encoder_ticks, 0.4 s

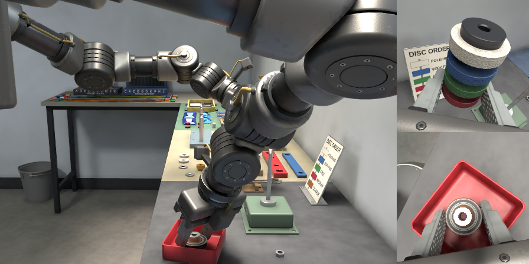R joints 76 34 -117 109 -33 -8 -120, 414 -108 26, -5 50 -87, 100 9 0, 46. L joints 58 18 -51 61 -45 8 -138, 716 25 190, 37 -85 -38, -92 -40 0, 46. Torso joints 711. Base. Camera 69 -689 384, 50 83 -23, 86 -52 1
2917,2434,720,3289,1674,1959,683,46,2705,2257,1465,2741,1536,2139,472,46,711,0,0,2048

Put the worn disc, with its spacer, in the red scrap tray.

2909,2432,718,3279,1680,1960,674,61,2705,2258,1466,2742,1536,2139,473,36,711,0,0,2048
